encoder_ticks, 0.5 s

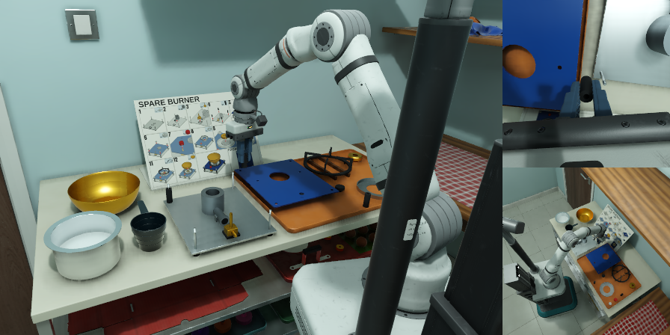R joints -25 34 89 0 58 -3, 589 242 125, -1 0 -100, -47 88 0, 16. Torso joints 435. Base. Camera -451 436 585, 89 -18 -42, -19 -98 3
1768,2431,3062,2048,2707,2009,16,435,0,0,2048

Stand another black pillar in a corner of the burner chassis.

1731,2480,2980,2047,2735,2047,11,435,0,0,2048
